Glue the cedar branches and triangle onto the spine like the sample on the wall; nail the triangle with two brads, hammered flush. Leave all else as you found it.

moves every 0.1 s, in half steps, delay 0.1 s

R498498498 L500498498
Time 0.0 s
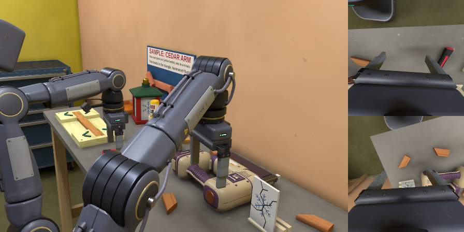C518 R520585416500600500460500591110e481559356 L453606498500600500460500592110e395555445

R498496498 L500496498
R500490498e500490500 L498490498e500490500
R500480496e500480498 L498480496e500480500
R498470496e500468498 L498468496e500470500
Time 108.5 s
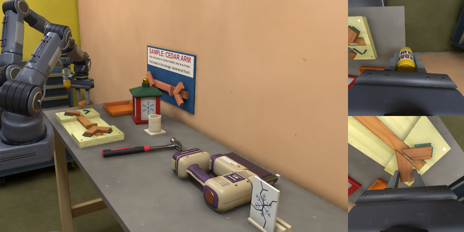C518 R383613660500600500403500525037e382522588 L347592711500600500458500591040e315496648

hold
hold
R496512502
R492526506500498500500
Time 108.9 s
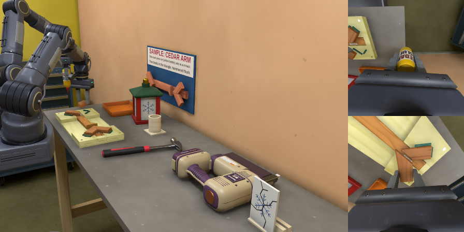C518 R383614660500600500403500525037e382522588 L347592711500600500458500591040e315496648

R490536508
R490534506
R492526502
R492518498
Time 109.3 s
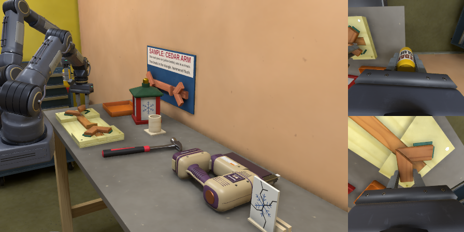C518 R382621662500600500403500524037e382527591 L347592711500600500458500591040e315496649

R496514496
R496512494
R498510496
R498508496
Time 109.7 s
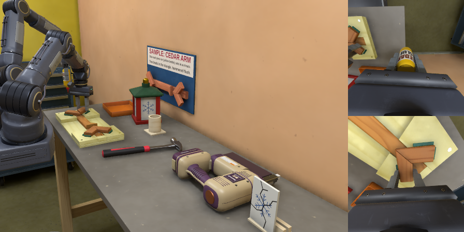C518 R381624662500600500403500524037e381528592 L347592711500600500458500591040e315496648

R498508496
R498506496
R498504496
R498504496
hold
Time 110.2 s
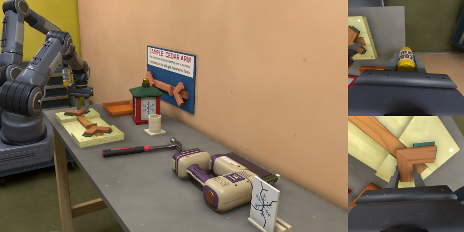C518 R381625662500600500403500524037e381529592 L347592711500600500458500591040e315496648

hold
R498504496500500500513
hold
R498502496
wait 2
L502496496
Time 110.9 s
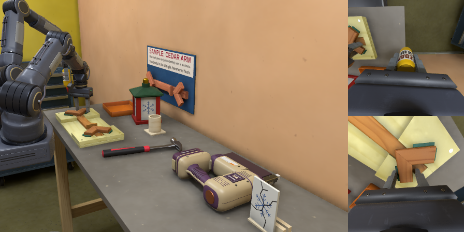C518 R381625662500600500403500524050e381529593 L347592711500600500458500591040e315496649

L508494490
R500498498 L518492482
R500488498 L538486471
R502474496 L559480459500498500500
